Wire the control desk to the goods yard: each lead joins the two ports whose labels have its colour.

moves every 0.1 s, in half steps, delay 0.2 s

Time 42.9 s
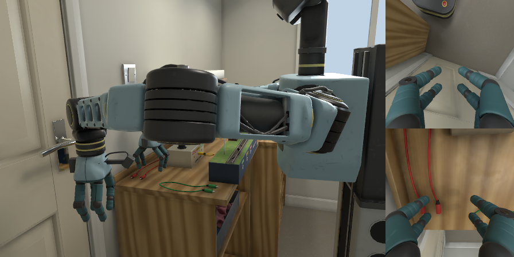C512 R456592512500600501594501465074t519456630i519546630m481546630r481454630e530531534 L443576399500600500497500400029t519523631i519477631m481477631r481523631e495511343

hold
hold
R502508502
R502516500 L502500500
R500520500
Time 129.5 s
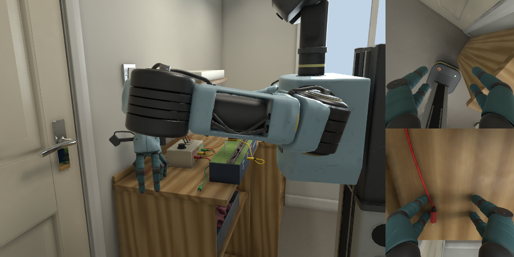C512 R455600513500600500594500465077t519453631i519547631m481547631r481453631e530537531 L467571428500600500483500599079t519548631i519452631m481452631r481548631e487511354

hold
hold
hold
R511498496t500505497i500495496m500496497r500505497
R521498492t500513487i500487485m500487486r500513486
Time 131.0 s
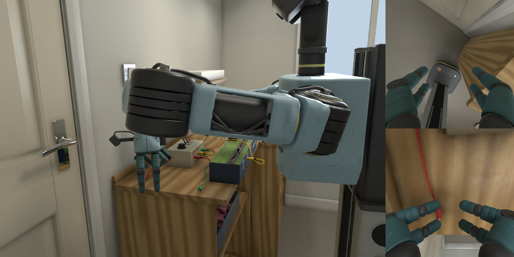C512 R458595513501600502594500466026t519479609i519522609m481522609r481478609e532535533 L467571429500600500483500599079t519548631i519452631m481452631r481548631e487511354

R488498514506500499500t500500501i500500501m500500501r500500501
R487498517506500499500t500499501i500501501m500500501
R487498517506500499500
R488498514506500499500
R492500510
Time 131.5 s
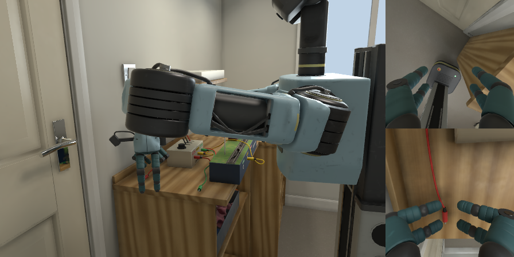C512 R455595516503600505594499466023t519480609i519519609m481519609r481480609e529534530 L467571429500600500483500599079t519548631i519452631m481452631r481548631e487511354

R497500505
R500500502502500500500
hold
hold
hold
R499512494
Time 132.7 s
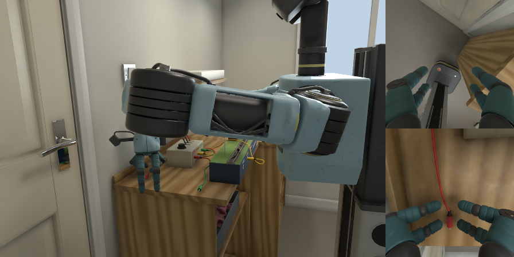C512 R453600516503600508594500466024t519480609i519520609m481520609r481480609e526536526 L467571429500600500483500599079t519548631i519452631m481452631r481548631e487511354

R504520499
hold
hold
R502502500
Rm500501500
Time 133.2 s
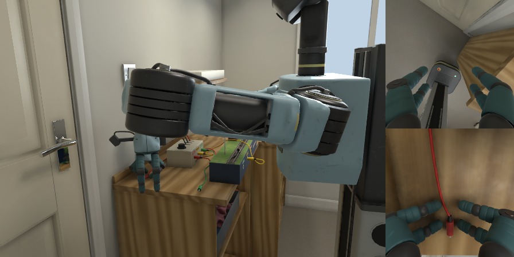C512 R452605515503600508594500466024t519480609i519520609m481520609r481480609e526538524 L467571429500600500483500599079t519548631i519452631m481452631r481548631e487511354

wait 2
Rt500505500i500495500m500495500r500505500
hold
R504500499t500505500i500495500
Rt500505500i500495500m500496501r500504501
Rt500505500i500495500m500496501r500504501
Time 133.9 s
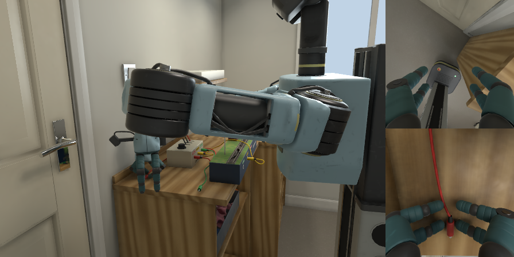C512 R452605515502600508594500466017t519483609i519517609m481517608r481483609e526538524 L467571428500600500483500599079t519548631i519452631m481452631r481548631e487511354

Rt500505500i500495500m500496501r500504501
Rt500505500i500495500m500501500r500500501
Rt500505500i500495500m500501500r500499500
Rt500505500i500495500
Rt500506499i500495500
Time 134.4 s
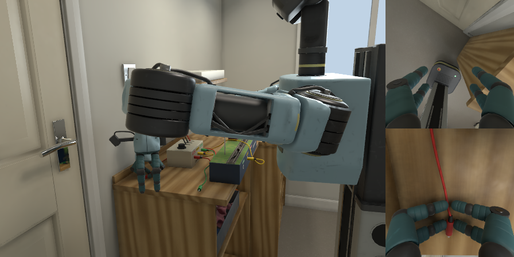C512 R452605515502600508594500466003t519490610i519510609m481513609r481487609e526538524 L467571428500600500483500599079t519548631i519452631m481452631r481548631e487511354

Rt500506499i500495500
Rt500506499i500494499
R502500500i500493498
Rt500508492i500487489m500489493r500511493
Rt500515484i500478477m500480483r500520483
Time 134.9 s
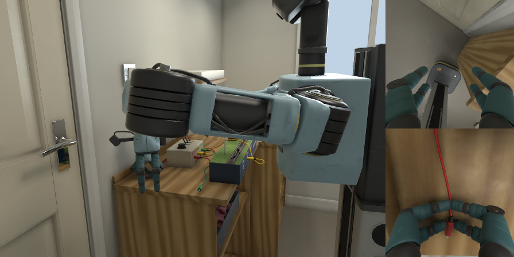C512 R452605515503600508594500466000t519495612i519507612m481514609r481487609e526538524 L467571428500600500483500599079t519548631i519452631m481452631r481548631e487511354

Rt500519477i500474466m500476474r500524474
Rm500477475r500523475
Rt500519479i500475468m500478476r500522476
hold
hold
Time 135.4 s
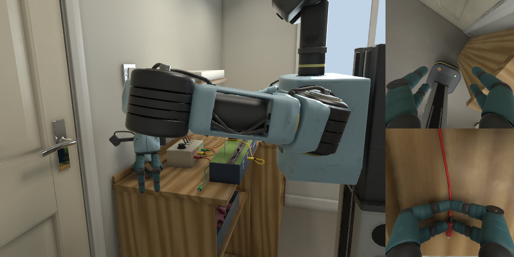C512 R452605515503600508594500466000t519496611i519506611m481511607r481490607e526538524 L467571428500600500483500599079t519548631i519452631m481452631r481548631e487511354

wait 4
R502486500502498500500
R502472500502494500500
R500454502508482499500
R499440506514466497500
R496436511522446496500
R493440518528428497500
R492448522533414500500
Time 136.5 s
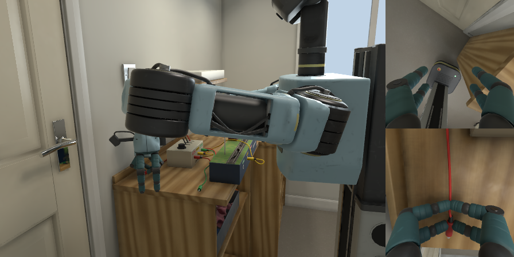C512 R452600516502599511596501472000t519496611i519506611m481511607r481490607e526535525 L467571429500600500483500599079t519548631i519452631m481452631r481548631e487511354

R491456528535406504500
R490464534536402509500
R489470539535402514500
R491476549534402518500
R493480560531402523500
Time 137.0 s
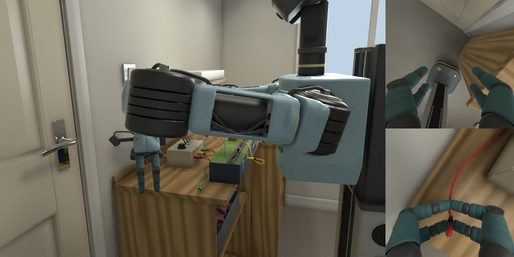C512 R449589521489594531595501531000t519496611i519506611m481511607r481490607e528529530 L467571428500600500483500599079t519548631i519452631m481452631r481548631e487511354

R498484584527406525500e595490582
R504488607521412527500
R516490627514432522500
R529494641509452517500
R538496648506472511500
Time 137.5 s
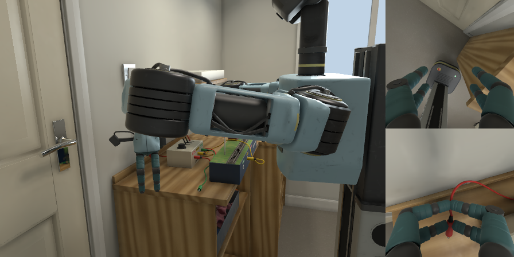C512 R447585535453583531555500583000t519496611i519506611m481511607r481490607e544527545 L467571428500600500483500599079t519548631i519452631m481452631r481548631e487511354

R546498648
R550496647501494504500
R554498645
R556498644
R556498644
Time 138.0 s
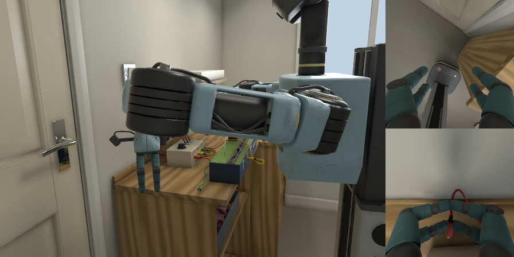C512 R453584564441578522535500594000t519496611i519506611m481511607r481490607e561527553 L467571429500600500483500599079t519548631i519452631m481452631r481548631e487511354

R557498642502504498500
R563502639499508494500
R573504631496518489500
R585510618493530483500e492496500
R601516591487550474500
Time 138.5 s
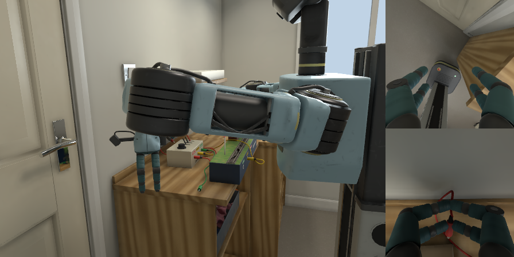C512 R464585593442579522536500593000t519496611i519506611m481511607r481490607e568528555 L467571429500600500483500599079t519548631i519452631m481452631r481548631e487511354

R610520563480570467500
R610522534473586466500
R604520511470594469500
R597520494471600475500
R589516485470602479500
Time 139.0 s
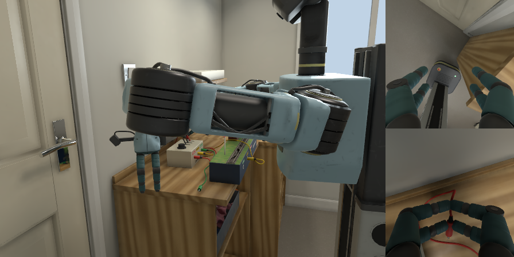C512 R484589611465589528566502575000t519496610i519506611m481511607r481490607e568527555 L467571429500600500483500599079t519548631i519452631m481452631r481548631e487511354

R581512479471604485500
R576510473474604491500
R571506468477604496500
R566504463477606498500
R562502460480606502500
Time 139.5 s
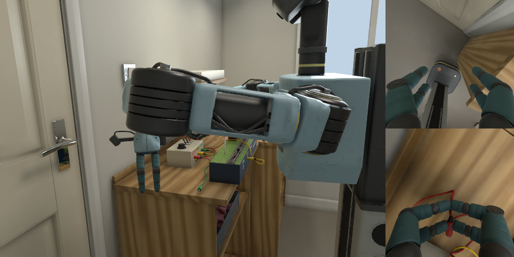C512 R502593609495598521599502515000t519496610i519506611m481511607r481490607e568527555 L467571429500600500483500599079t519548631i519452631m481452631r481548631e487511354

R557500459482606503500
R555498457487604505500
R551496458489600506500
R543496459491588506500
R534496465495574505500
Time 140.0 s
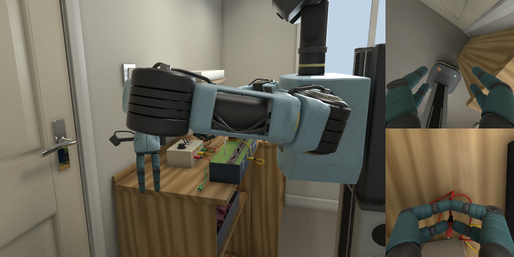C512 R514594602503600508584501446000t519496611i519506611m481511607r481490607e576526557 L467571429500600500483500599079t519548631i519452631m481452631r481548631e487511354

R522496476496548503500
R512498486498526500500
hold
R503498495
hold
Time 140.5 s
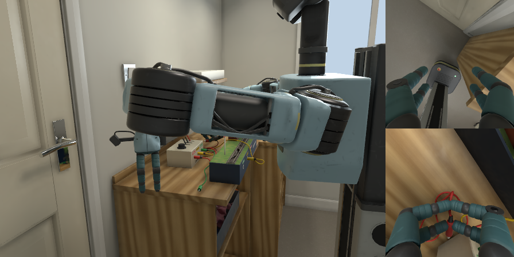C512 R521593597502600503551501414000t519496610i519506611m481511607r481490607e585526557 L467571429500600500483500599079t519548631i519452631m481452631r481548631e487511354

hold
R499496496
R495498493 B500499498
R488498488500498500500 B500497496
R483498483 B499496494
R476498480498496500500 B499495493
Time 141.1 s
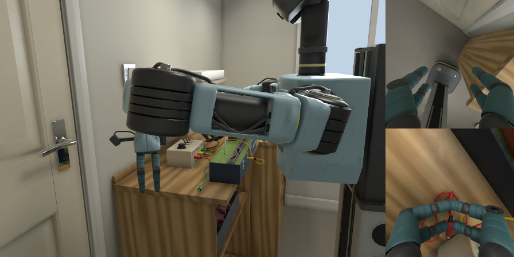C512 R521593596503600502550501413000t519496611i519506611m481511607r481490607e585526557 L467571429500600500483500599079t519548631i519452631m481452631r481548631e487511355

R470498473500494500500 B499494491
R461498467500494500500 B500492489
R454498462500494500500e468498502 B499491487
R447498459500492502500e466492502 B499490485
R444498453500492502500 B499490484
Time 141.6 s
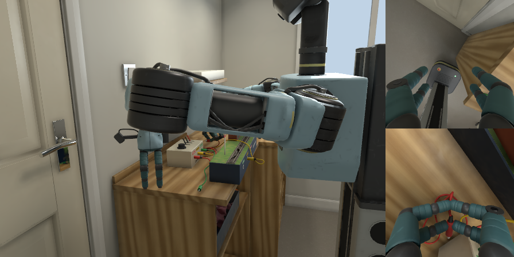C512 R522593597503600502549500413000t519496611i519506611m481511607r481490607e587526560 L469571435500600500487500599079t519548631i519452631m481452631r481548631e486511361

R440496450500490502500 L504498497500500500500 B499489483
R432498444500490500500 B498488481
R426498441500490500500 B498486480
R423498439500490500500 B498486479
R421498436500488500500 B498486478
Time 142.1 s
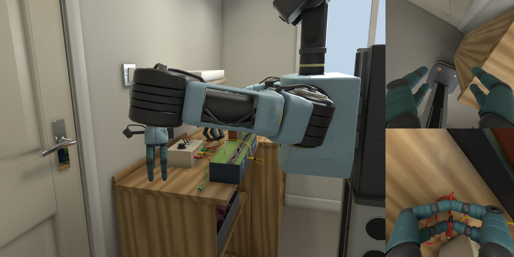C512 R523593598503600502549501413000t519496611i519506610m481511607r481490607e591525565 L472571448500600500493500600079t519548631i519452631m481452631r481548631e484511372

R416498432500488500500 B498485477
R413496429500486502500 B498484477
R411498429498488502500 B498484476
R411498429498488502500 B498484476
R411498427500488500500 B498484476
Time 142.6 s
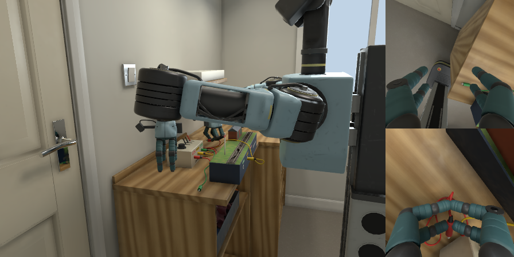C512 R523593598503600502548500413000t519496611i519506610m481511607r481490607e593526571 L477571463500600500500500600079t519548631i519452631m481452631r481548631e484511388

R411498425500486500500 B498484476
R411498427500486500500 B498484476
R411498427500486502500 B498485476
R411498429500488502500e422498474 B498485477
R414498431500488502500 Le501496504 B498485478
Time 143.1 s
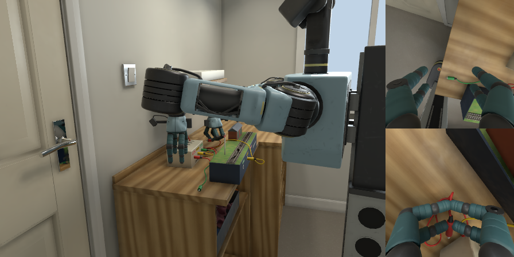C512 R524593598503600502548500413000t519496611i519506610m481511607r481490607e595526576 L485571482500600500510500599079t519548631i519452631m481452631r481548631e484511406

R416496434500488500500 B498485478
R421496438500488500500 B498486479
R425498439500490500500 B499487480
R430498440500490502500 B499488482
R433498446500490502500 B499489483
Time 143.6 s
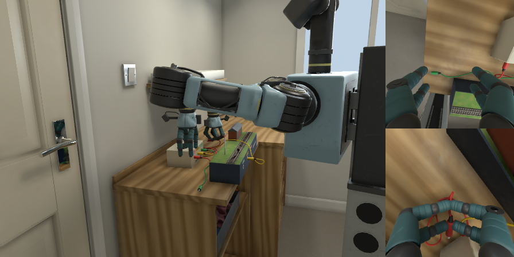C512 R523593598503600502549500413000t519496611i519506610m481511607r481490607e595526577 L493571498500600500519500598079t519548631i519452631m481452631r481548631e486510422

R440498450500490502500 B498490484
R445498455 B498491486
R451498458500494500500 B499492488
R458498463500494500500 B500493489
R464500470500494500500 B500494490
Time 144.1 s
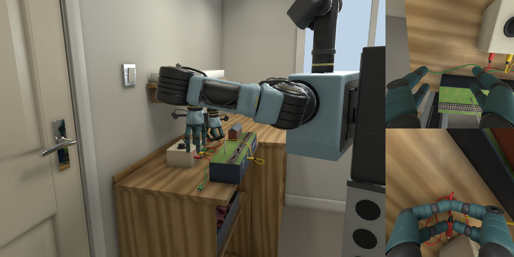C512 R523593598503600501549500413000t519496611i519506610m481511607r481490607e595527576 L500571509500600500525500597079t519548631i519452631m481452631r481548631e488510433

R471500475 L500500498 B499495493
R478498480502496502500 B499496495
R487498484 B500498497
R492498491
hold
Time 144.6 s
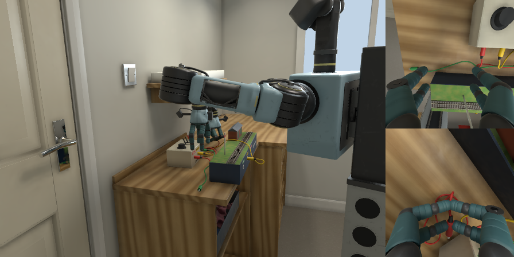C512 R522593597503600501549500413000t519496611i519506610m481511607r481490607e593527573 L504571515500600500528500596079t519548631i519452631m481452631r481548631e490510439

hold
hold
hold
hold
hold
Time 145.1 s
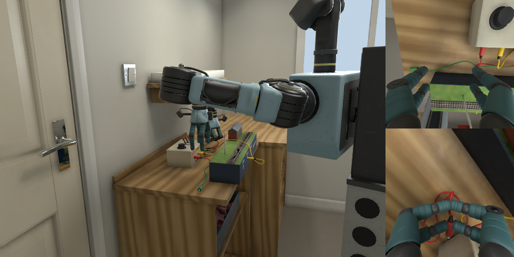C512 R521593596502600502550501413000t519496611i519506610m481511607r481490607e592527573 L504571515500600500528500596079t519548631i519452631m481452631r481548631e490510440

R501496494501518496500 Lt500505500i500495500m500495500r500505500
R499494486503536493500 Lt500517500i500483500m500483500r500517500
R498488466501560496500 Lt500517500i500483500m500483500r500517500
R499482443500572502500
R507476419497570515500 Li500495499
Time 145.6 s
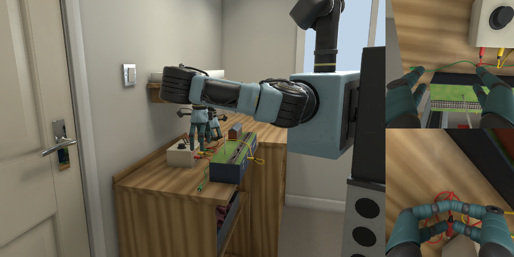C512 R520593595505600502539500408000t519496611i519506610m481511607r481490607e591527572 L504571515500600500528500596101t519559632i519442632m481442632r481558632e489510440

R514470402495560529500
R518462393497544537500
R516452389497530537500
R507440395498516531500
R501430400496504523500
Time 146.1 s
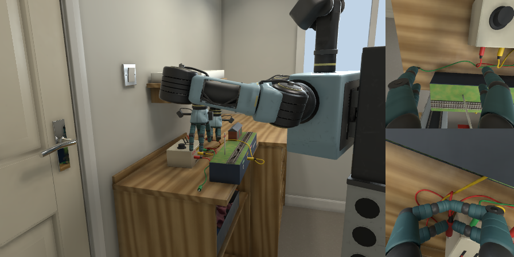C512 R521588579491600502498502400000t519496610i519506610m481511607r481490607e601524578 L504571515500600500528500596112t519566631i519434631m481434631r481566631e489510439

R505422409498496511500
R517420417498494502500
R544432431499496494500
R573448444498500488500 L502500500
R596468458497506484500 L503502507500500502500
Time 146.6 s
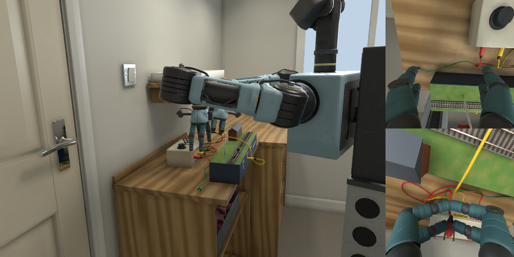C512 R523574560479598502495501400000t519496611i519506610m481511607r481490607e607518581 L504571515500600500528500596112t519566631i519434631m481434631r481566631e490510440

R608486467497510482500 L507508517501502506500
R613502475497514482500e562490517 L509514529501502508500
R616514480497514484500 L511520539504502511500
R617522482497514486500 L515522548505502513500
R615530482497514486500 L519524556505504513500
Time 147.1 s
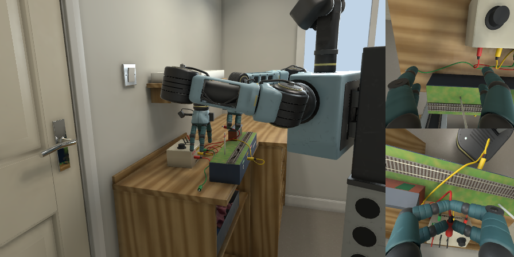C512 R542569552489599501489500401000t519496610i519506610m481511607r481490607e616515584 L505572518497600501529500596112t519566631i519434631m481434631r481566631e490510442

R615536482497514486500 L524526563505504513500
R611542483497514486500 L527528568505504513500
R607550484497514486500 L535530577504504511500
R597556486497514486500 L541530586506504509500
R579564489497514486500 L548530593503504504500
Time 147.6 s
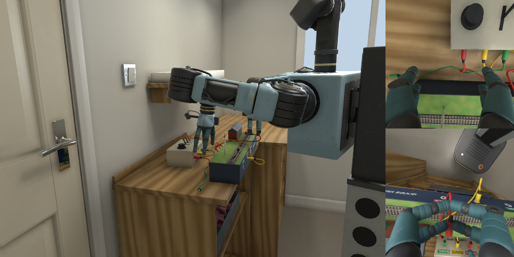C512 R564576549497600501479500402000t519496610i519506610m481511607r481490607e631517586 L508578530488599503531501595112t519566631i519434631m481434631r481566631e493512454

R558566493495514487500 L550532594501502496500
R534564496496512489500 L550538590497502486500
R518556499496510491500 L544544581496500480500
R506544501499506492500t500518479 L534544561496500478500
R498532502 L524536540497500482500
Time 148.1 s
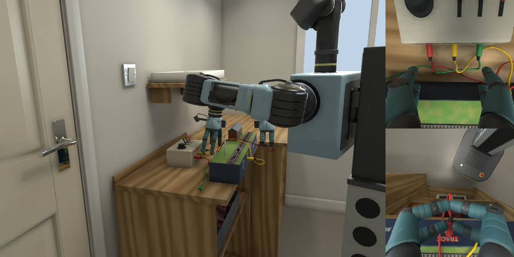C512 R577588548505600498471500404000t519496610i519506610m481511607r481490607e640522586 L517584547489599503533501594112t519566631i519434631m481434631r481566631e503517472

R492524501500502498500i500475469 L514524522498500488500
R488518500e484500503
R488512502
R490508502
hold
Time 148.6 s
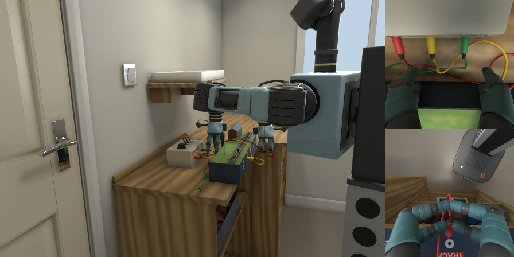C512 R577595549508600497468500405000t519496610i519506610m481511607r481490607e638525587 L522591556500600500533500594112t519566631i519434631m481434631r481566631e510524481

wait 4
L499498496
R497498496 L497498496
hold
hold
hold
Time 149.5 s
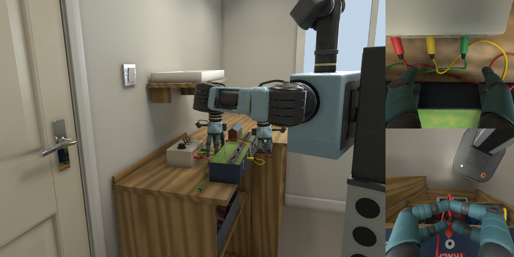C512 R576596549508600497468500405000t519496610i519506610m481511607r481490607e637525587 L522591556500600500533500594112t519566631i519434631m481434631r481566631e510524481

hold
R493500503499488494500 L505498495
R485500509498478488500 L509498492
R481500510498478490500 L513498492
R481500508 L513500492
R483498505 L511500494500502500500
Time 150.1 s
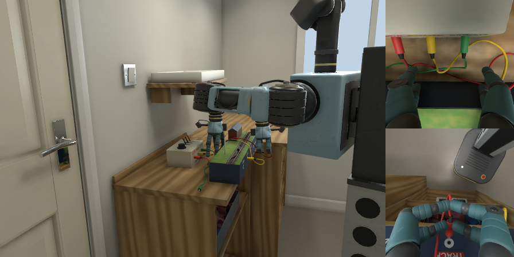C512 R575596550510599497472500404000t519496610i519506610m481511607r481490607e634524587 L522590556500600500533500594112t519566631i519434631m481434631r481566631e510524481

R482496503 L509498494500504500500
R484496503500500500500 L509498494500508500500
R482496503 L509498494502510500500r500499500
R480498504 L511500494502512500500
R482498503 Lr500498500
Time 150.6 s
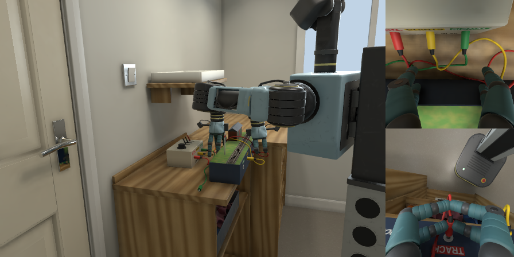C512 R572596551514599497478500402000t519496610i519506610m481511607r481490607e630524587 L523590555500600500533500594112t519566631i519434631m481434631r481567631e510524480

L511498492500510500500
Lr500498501
hold
Lr500497501
Lr500496502
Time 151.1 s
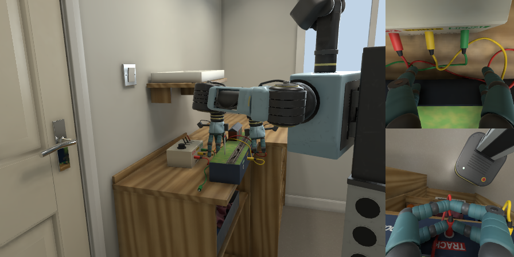C512 R570596552513599497478500402000t519496610i519506610m481511607r481490607e629524587 L523591555500600499535501594112t519566631i519434631m481434631r481567630e510524480

L511498494
R494498499 L509498494502506500500r500496502
R498498498 L503498495502498500500r500495502
R501498496 L496498499502494500500
L488498500r500495502
R503498495 L486500503
L490500500
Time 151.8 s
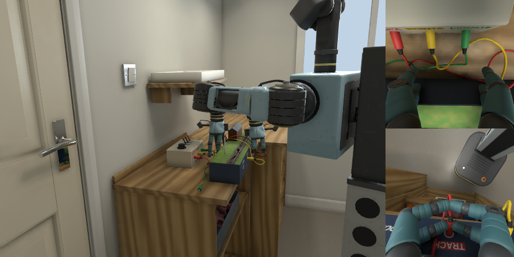C512 R570596552513599497478500402000t519496610i519506610m481511607r481490607e629525587 L523590555501600499532501595112t519566631i519434631m481434631r481566631e510524480

Rm500478477 Lr500502499
Lr500503499
hold
Lr500502499
Rt500518480i500476470
Rt500511486i500482479m500484484r500516484
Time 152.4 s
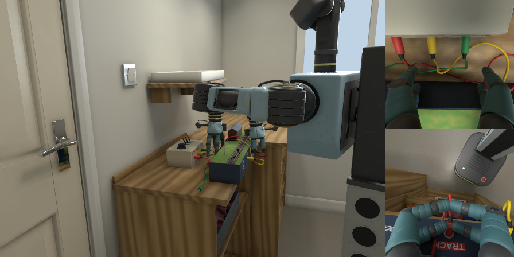C512 R570596552513599497478500403000t519496610i519506610m481510607r481490607e630525587 L522591556500600500532500595112t519566631i519434631m481434631r481565632e510524480

Rt500497495i500499493m500497496r500503496
Rt500486499i500513499m500508502r500491501
Rt500484501i500516501m500510502r500490502
R502498498t500489502i500513502m500510502r500490502
Ri500506501m500505501r500495501
Rr500499500
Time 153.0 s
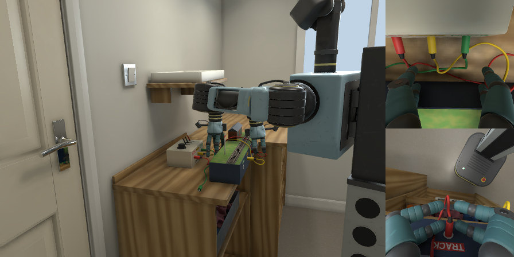C512 R570596552513599497478500402018t519482609i519517609m481518609r481482609e630525587 L522591555500600500532500595112t519566631i519434631m481434631r481566631e510524480

hold
Rm500499500
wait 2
Rt500491504i500509504m500508504r500492504 L496478491503500506500t500488500i500512500m500512500r500488500
R500498498500502502500t500485509i500515509m500515509r500485509 L492460481504500511500
R499496496503504504500t500487507i500514508m500514508 L479456455508500523500t500489500i500511500m500511500r500489500
R497494496503506507500r500490506 L468462427510500531500t500489499i500511499m500510499r500489499
